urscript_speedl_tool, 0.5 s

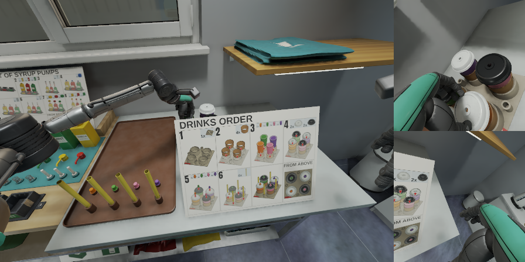R 370 249 184, 0 100 0, 68 0 74, 96, tips 15 -12 123, 21 106 124, 4 106 125, -13 107 122, -28 104 102. L -57 346 504, 1 100 1, -38 2 -92, 45, tips 14 -15 124, 24 -76 126, 6 -75 124, -10 -40 66, -21 -39 59. Base. Camera 485, -3 64 77, 100 4 0

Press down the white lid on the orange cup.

speedl(in_tool([-0.006, -0.006, 0.001, 0.00, 0.01, 0.00]), a=5) # right
rq_move(0) # right
set_thumb([0.000, 0.000, 0.000]) # right
set_index([0.000, 0.000, 0.000]) # right
set_middle([0.000, 0.000, 0.000]) # right
set_ring([0.000, 0.000, 0.000]) # right
set_little([0.000, 0.000, 0.000]) # right
speedl(in_tool([-0.001, -0.002, 0.010, 0.00, 0.00, 0.00]), a=5) # left
rq_move(183) # left
set_thumb([0.002, -0.022, -0.003]) # left
set_index([-0.003, 0.012, -0.002]) # left
set_middle([0.000, 0.014, -0.005]) # left
set_ring([0.000, 0.000, -0.008]) # left
set_little([0.002, 0.000, -0.007]) # left
set_base([0.000, 0.000, 0.000])
